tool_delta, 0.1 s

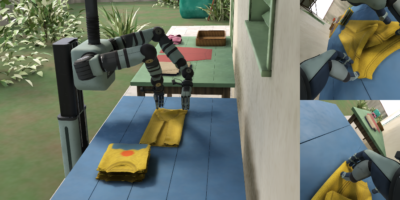R 14 809 2131, -1 100 -7, 15 7 99, 29, tips 13 19 104, 17 60 106, 4 60 105, -10 60 103. L 166 808 2103, 0 100 -9, 16 9 98, 28, tips 13 -19 104, 17 -60 105, 3 -60 105, -10 -60 102. Base. Camera 1640, -1 34 94, 100 4 0

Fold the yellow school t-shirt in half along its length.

R500500506t500500500i500500500r500500500 L501500506500500500499t500500500i500501500m500500500r500500500 B500500500
